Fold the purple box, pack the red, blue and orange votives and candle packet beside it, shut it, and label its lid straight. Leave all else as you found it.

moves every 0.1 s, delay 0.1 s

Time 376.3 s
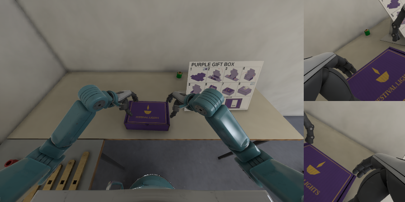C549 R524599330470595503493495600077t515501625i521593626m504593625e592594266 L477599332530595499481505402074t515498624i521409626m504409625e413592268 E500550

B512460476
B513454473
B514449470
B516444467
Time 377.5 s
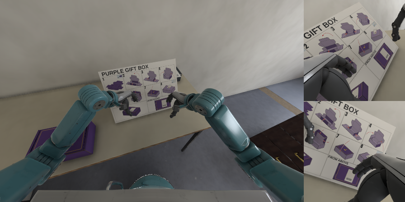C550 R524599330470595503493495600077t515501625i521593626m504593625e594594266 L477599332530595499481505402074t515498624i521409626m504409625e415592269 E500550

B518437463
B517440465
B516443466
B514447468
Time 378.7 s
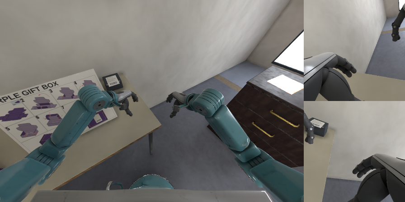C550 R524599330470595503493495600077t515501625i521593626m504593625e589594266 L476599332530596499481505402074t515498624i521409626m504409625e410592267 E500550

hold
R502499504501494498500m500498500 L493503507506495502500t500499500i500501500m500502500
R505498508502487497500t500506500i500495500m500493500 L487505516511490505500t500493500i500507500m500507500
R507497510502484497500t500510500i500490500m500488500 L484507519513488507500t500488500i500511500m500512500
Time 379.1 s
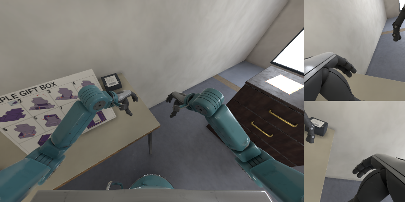C549 R525599331472596502488494599077t515501625i521592626m504592625e591592267 L475600334528596506486510402073t515497624i521409626m504409625e410593265 E500550

R507497510502484496500t500510500i500490500m500488500 L484507519514488507500t500489500i500511500m500512500
R507497510502484496500t500510500i500490500m500494500 L484508519514488506500t500489500i500511500m500512500
R507497510502484496500t500508500i500496500m500495500 L484507520514488506500t500490500i500512500m500511500
R507498509502484496500t500502500i500496500 L484508519514488507500t500491500i500505500m500505500
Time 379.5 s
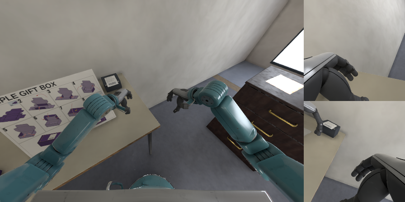C549 R528597335477597499464493593053t515512625i521580626m504581625e596587271 L467603343516595528501528404046t515484625i521423626m504424625e411595261 E500550

R506498509502484496500t500502500i500497500m500497500 L484508519514488507500t500498500i500505500m500504500
R506498509502484497500t500502499i500496499 L484508520514488507500t500497500
R506497510502484497500t501511498i500492498m500496499 L485508520514488506500i500504500
R506497510502484496500t500502500i500499500m500499500 L485508520514488506500t500493499i500506499m500503500
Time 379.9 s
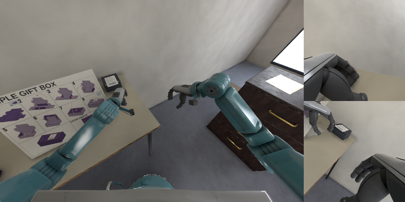C549 R531597339483598497443493582046t515516624i521576625m504578625e599582275 L460606352500588548513547413034t515479625i521429626m504429625e415598257 E500550

R506497509503484496500t500499500i500502500 L484508520514488507500t500499500i500501500m500501500e513505498
R506498509503484496500 L483508520514487507500i500499500e514504501
R506498509502484496500m500501500 L484508521514487506500t500502500i500497500m500499500
R506498509502484496500 L485508521514488506500
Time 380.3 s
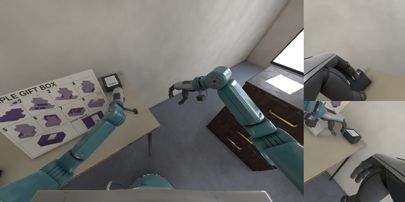C549 R534596343489599497425494566044t515517624i521577625m504576625e599577280 L453609361482576563523565428030t515476624i521431625m504431625e421600257 E500550

R507498510502484496500 L484508521514488507500
R507498509502484496500 L484508521514488507500
R506497509502484496500 L484507523512489506500
R506498509502484496500 L483504529508493504500
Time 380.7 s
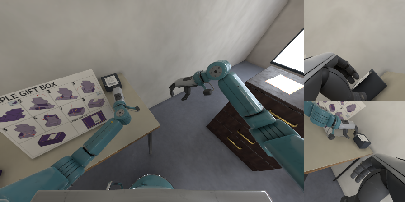C549 R537595347496600498412497547045t515517624i521577625m504577625e598573285 L445612370464560571527580446031t515477624i521430625m504430625e429600263 E500550

R505498509502485497500 L481501533
R503498505501491498500 L486500523
R501499502
hold
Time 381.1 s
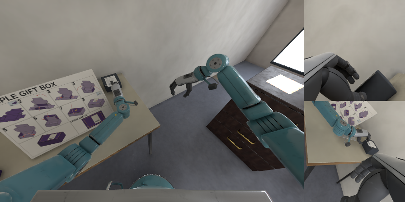C550 R538594349499600500405500531045t515517624i521577625m504577625e596570288 L439612381460556573527583451031t515477624i521430625m504430625e430597270 E500550

hold
R500500500500500500500
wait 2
L501500500
hold
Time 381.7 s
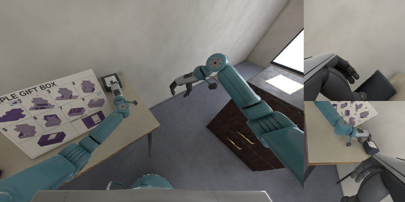C550 R538594350500600500405500531045t515517624i521577625m504577625e596570288 L439612381460556573527583451031t515477624i521430625m504430625e430597270 E500550

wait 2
L496500506t500495500i500504500m500505500
L491500512
L487500514i500504500m500505500
L487500514t500496500i500504500m500505500
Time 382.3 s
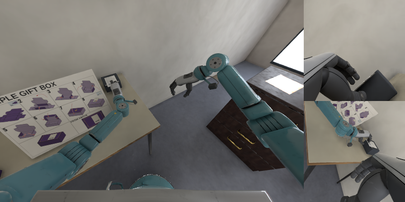C550 R538594350500600500405500531045t515517624i521577625m504577625e596570288 L437612384460556573527583451024t515473624i521433625m504434625e430595272 E500550

L488500514t500496500i500504500m500505500
L489499514i500504500m500505500
L493500509t500496500i500504500m500505500
L497500503t500496500i500504500m500505500
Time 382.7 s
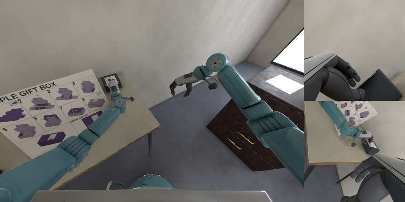C550 R538594350500600500405500531045t515517624i521577625m504577625e596570288 L432612390460556573527583451015t516469624i521438625m504440625e430592276 E500550

Li500505500m500505500
Lt499496500i500505500m500505500
Lt499496500i500505500m500505500
L500500500t500496500i500505500m500505500
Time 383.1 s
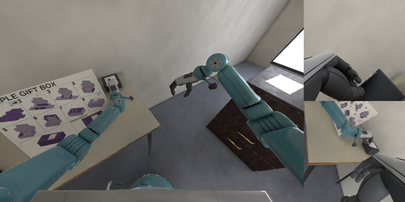C549 R538594350500600500405500531045t515517624i521577625m504577625e596570288 L432612390460556573527583451005t515465624i521443625m504445626e430592276 E500550

Lt500495500i500505500m500501499
Lt500497499i500501499m500503498
Lt501492497i500503498m500504497
Lt501492497
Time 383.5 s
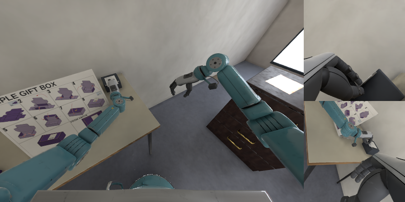C549 R538594350500600500405500531045t515517624i521577625m504577625e596570288 L432612390460556573527583451003t515464625i521447625m504446626e430592276 E500550

Li500504499m500505499
Lt501492498
Lt501492498i499505499m500506498
L500498499t501490497i499505498
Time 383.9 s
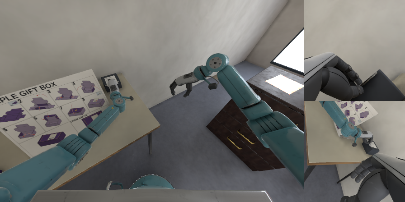C549 R538594350500600500405500531045t515517624i521577625m504577625e596570288 L432612390460555573527583451000t515462624i521448625m504447626e430592277 E500550

L502491496t501489497i499505498m501506497
L504481492t501489496i500506497m501506497
L507472488t501490496i500508497m501507497e492504492
L506465488e491503494
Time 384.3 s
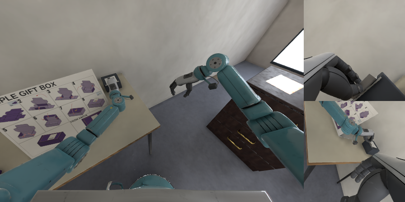C549 R538594350500600500405500531045t515517624i521577625m504577625e596570288 L433605387460556573527583451000t516459623i521448625m504449625e427594274 E500550

L506464489e494502495
L509463494e498499501
L515463501501501500500
L526469507501504500500
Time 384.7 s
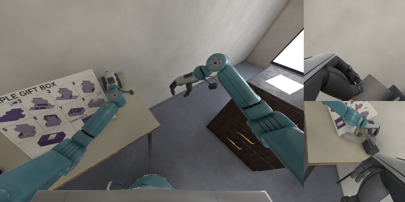C549 R538594350500600500405500531045t515517624i521577625m504577625e596570288 L436591384460556573527583451000t516460623i522449625m504450625e426594273 E500550

L539477507501507500500e511492514
L548485496502509501500e507494509
L548491480502509501500e504503497
L544494467502510500500e502511486
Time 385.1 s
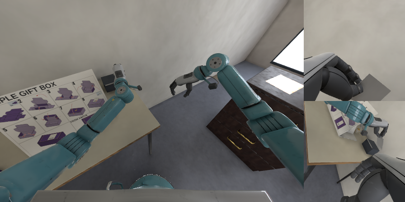C550 R538594350500600500405500531045t515517624i521577625m504577625e596570288 L453582384467554578521584450000t516460623i522449625m504450625e429591278 E500550

L541496460502511500500e500514480
L538498456502511501500e497514478
L537499455502512501500e496513477
L536500455502512500500e496511477
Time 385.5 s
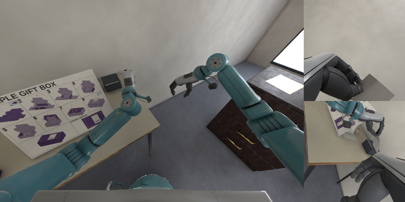C549 R538594349500600500405500531045t515517624i521577625m504577625e596570288 L473580365481551584512586450000t516460623i522449625m504450625e429597268 E500550

L537500455503513500500e497510478
L537502456503513500500e498509480
L538502458503514501500e499508482
L541502460503515501500e501506486
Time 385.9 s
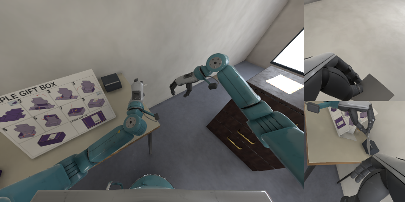C550 R538594350500600500405500531045t515517624i521577625m504577625e596570288 L489581347498548588502588452000t516460623i522449625m504450625e429601259 E500550

L544503463503515501500e504504490
L535503473502512500500
L518501488
L505500498500502500500
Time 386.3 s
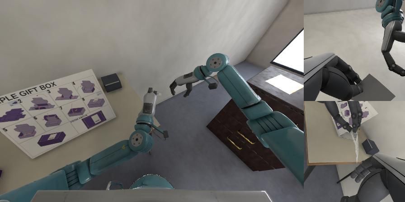C549 R538594350500600500405500531045t515517624i521577625m504577625e596570288 L503581336511545588494589455000t516460623i522449625m504450625e430603257 E500550

L500500501500501500500
L499500500
Lt500490497m500503498
L500500500 B499503503
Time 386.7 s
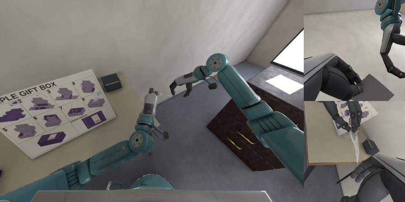C549 R538594350500600500405500531045t515517624i521577625m504577625e596570288 L504581336512545588494589455000t516460623i522449625m504450625e430603257 E500550

B496510508
B492518513
B488525519
B485531524
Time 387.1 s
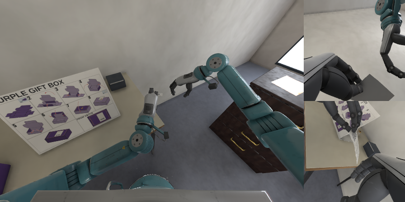C550 R538594350499600500405500531045t515517624i521577625m504577625e596570288 L504581336512545588494589455000t516460624i522449625m504449625e430603256 E500550

B482537529
B480543534
Lt499490496i498508496m500504498 B477548538
B475552541
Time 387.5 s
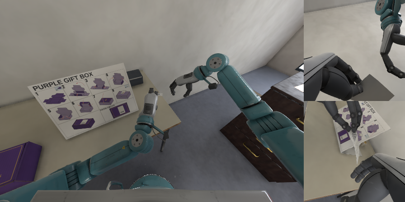C550 R538594350500600500405500531045t515517624i521577625m504577625e600570287 L504581336512545588494589455000t516460624i522449625m504449625e433603259 E500550

B473556544
B472559546
B470561548
B469562549
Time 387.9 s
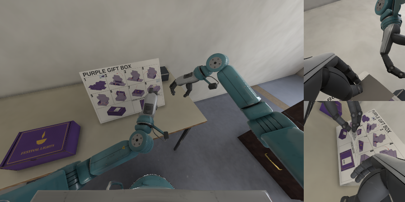C550 R538594349500600500405500531045t515517624i521577625m504577625e596570287 L504581336512545588494589455000t515460623i520449624m503449625e430603256 E500550

B469562550
B469562550
B470562549
B471560547
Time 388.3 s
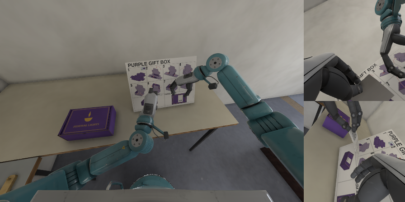C550 R538594350500600500405500531045t515517624i521577625m504577625e601570287 L504581336512545588494589455000t515460623i520449624m503449625e434603259 E500550

B473557544
B474553542
B476549539
B479544535
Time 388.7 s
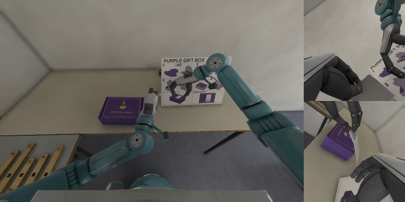C550 R539594350500600500405500531045t515517624i521577625m504577625e600570287 L504581336513545588494589455000t515460623i520449624m503449625e434603259 E500550

B482539530
B485533526
B488527521
B491520516
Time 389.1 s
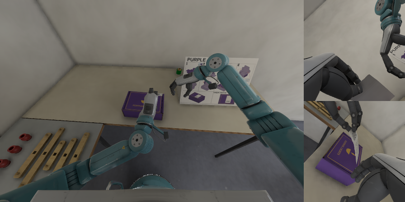C549 R539594350500600500405500531045t515517624i521577625m504577625e596570288 L504581336513545588494589455000t515460623i520449624m503449625e430603257 E500550

B494513510
hold
hold
hold
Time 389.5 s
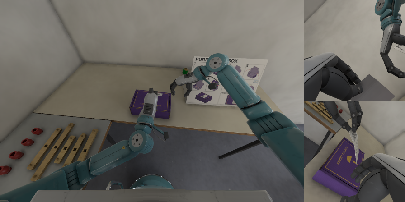C549 R538594350500600500405500531045t515517624i521577625m504577625e596570288 L504581336512545588494589455000t515460623i520449624m503449625e430603257 E500550

hold
hold
hold
hold
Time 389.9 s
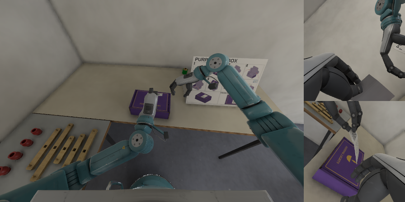C549 R538594350500600500405500531045t515517624i521577625m504577625e596570288 L504581336512545588494589455000t515460623i520449624m503449625e430603257 E500550

L500507512500500501500
L499515523500501502500
L499519528500501502500
L499520524500501502500
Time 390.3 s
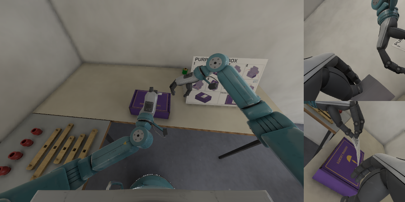C550 R538594350500600500405500531045t515517624i521577625m504577625e596570288 L503586343512545588492589455000t515460623i520449624m503449625e430601259 E500550

L500525514
L500529504499500501500e499500499
L500527497495500501500
L499522494491500502500
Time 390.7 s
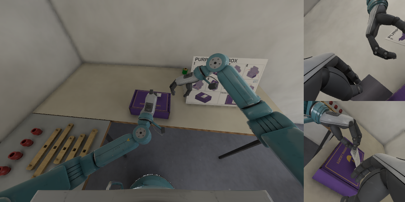C550 R538594350500600500405500531045t515517624i521577625m504577625e596570288 L503597346512548587490588453000t515460623i520449624m503449625e430601260 E500550

L499518493488500502500
L499516495487500502500
L500514499487500502500
L500512501488500502500t499491497m501504498
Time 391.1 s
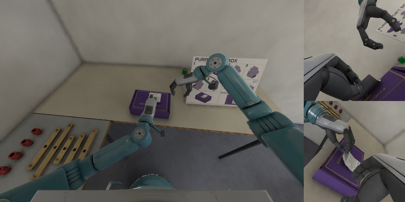C549 R538594350500600500405500531045t515517624i521577625m504577625e596570288 L503605344510563577487578438000t515460623i520449624m503449625e430602258 E500550

L500506501492500501500
L500502500
hold
hold
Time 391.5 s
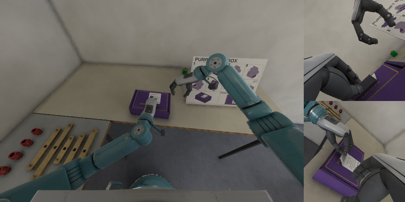C549 R538594350500600500405500531045t515517624i521577625m504577625e596570288 L503607344509568573487573433000t514460624i520449624m504449625e430602259 E500550

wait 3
L499501501
hold
hold
R489504506 L499501500
R479507511 L499501499
R473509513 L499500498
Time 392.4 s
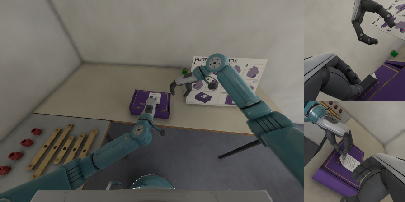C549 R537595351500600500405500531045t515517624i521577625m504577625e595570289 L503607344509568573487573433000t514460624i520449624m504449625e430602259 E500550

R474509513
R474509513 L500500497
R476508513
R484505508 L500500498
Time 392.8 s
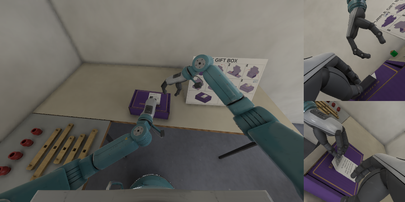C550 R526598356500600500405500531045t515517624i521577625m504577625e585570293 L502607343509568573487573433000t514461624i520450624m504449625e430602258 E500550

hold
hold
hold
hold
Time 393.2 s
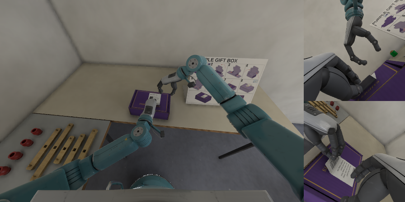C550 R522600358500600500405500531045t515517624i521577625m504577625e582570295 L502607343509568573487573433000t514461624i520450624m504449625e430602257 E500550

hold
L501499499
hold
hold
hold
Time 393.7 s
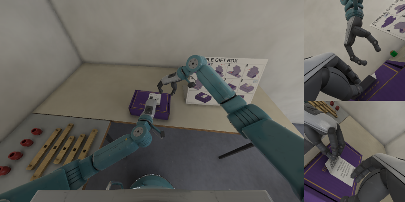C550 R522600358500600500405500531045t515517624i521577625m504577625e582570295 L503607343509568573487573433000t514461624i520450624m504449625e430602257 E500550

R482506506500501500500
R465512512
R459515513500501499500
R466515512
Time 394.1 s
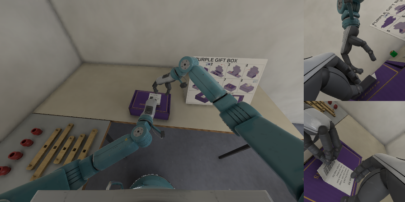C550 R511604362500600499405500532045t515517624i521577625m504577625e572568298 L503607343510568573487573433000t514461624i520450624m504449625e430602257 E500550

R480514507501501500500
R491513503
R498513501
R500511500
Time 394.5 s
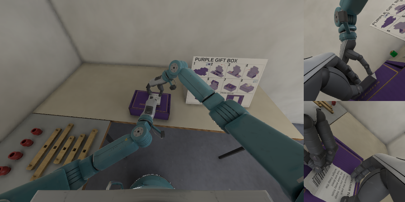C549 R505609364500600500406500533045t515517624i521577625m504577625e566569298 L503607343509568573487573433000t514461624i520450624m504449625e430602258 E500550

R501501500 Lt501490497i501507498
R501494497
R498492485m500501501
R496495474
